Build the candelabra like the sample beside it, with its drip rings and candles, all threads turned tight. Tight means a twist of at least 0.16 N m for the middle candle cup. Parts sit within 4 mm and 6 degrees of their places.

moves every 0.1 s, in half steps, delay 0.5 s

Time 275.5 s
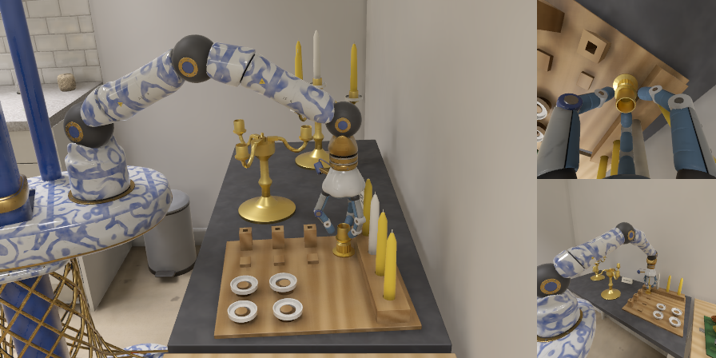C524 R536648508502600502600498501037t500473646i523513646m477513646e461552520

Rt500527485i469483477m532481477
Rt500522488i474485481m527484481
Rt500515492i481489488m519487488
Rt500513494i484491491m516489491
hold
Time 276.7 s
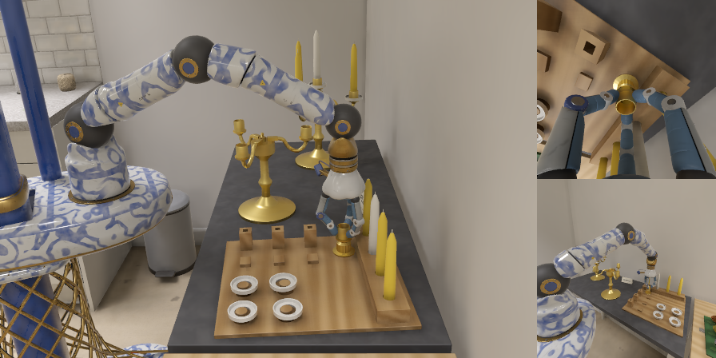C524 R535648508502600502600498501022t500480646i516509645m484510645e461553520

R489412507500492500500i484491491m516489491
R480396514500482500500
R469390521498466499500t500516492i481490489m519487488
R460398528498452499500t500518491i479489487m521486486
R454414532500442500500m522486486e445442503
R451430533499440502500i478488487e446448501
R450440533499440502500
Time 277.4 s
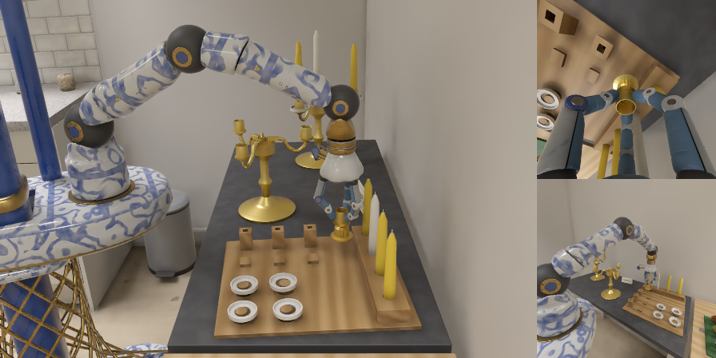C524 R534635508502600502600498504022t500480646i516509645m484510645e458547521

R449444534500442500500
R446448537500440500500
R447450540498440499500
R449452545497442501500i479489487
R450452548499442502500
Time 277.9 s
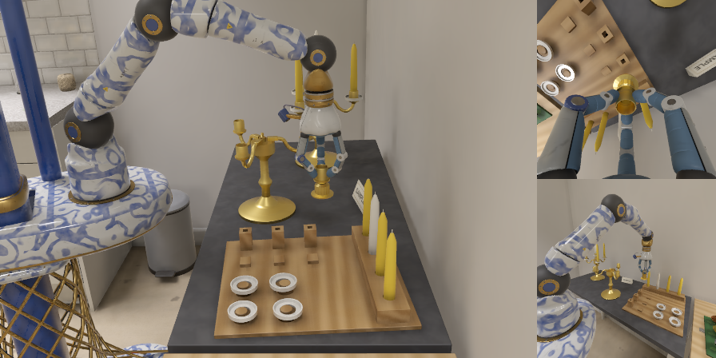C524 R523613516503600501588497547022t500480646i516509645m484510645e444531523

R453454551499442502500
R459456553499442502500
R464456557499440502500
R466458562500440500500
R469460565500442500500
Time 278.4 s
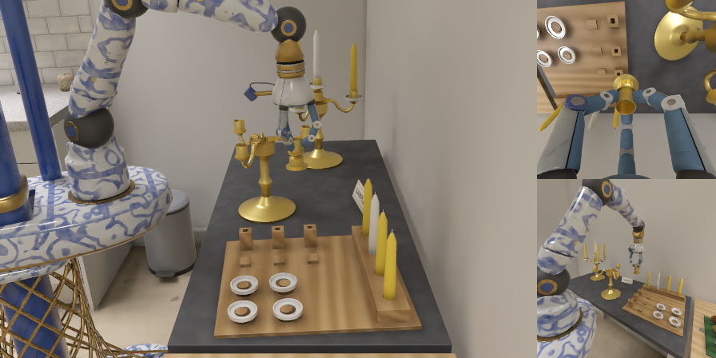C524 R509600526503600500551498586022t500480646i516509645m484510645e429519527

R472460571499442502500
R477460581499444502500
R476466594500446500500
R476488600500458500500
R478514594500472500500
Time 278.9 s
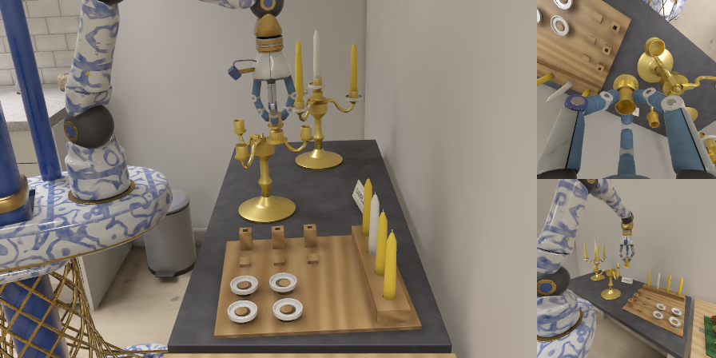C524 R499589542503600501500499600022t500480646i516509645m484510645e418513534

R486540561500486500500
R492552527
R499536504
R501512498
hold
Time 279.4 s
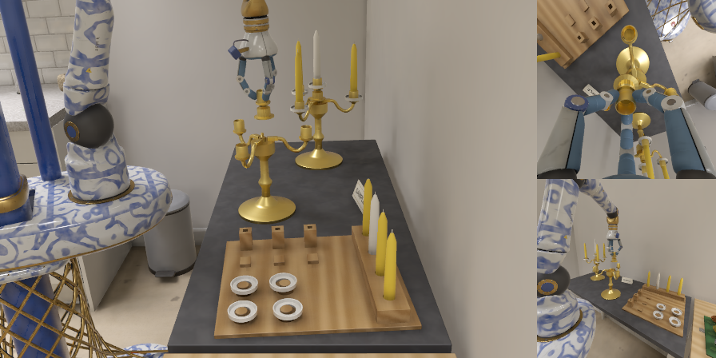C524 R492582565503600500456501590022t500480646i516509645m484510645e413511540

hold
hold
hold
hold
R500500500
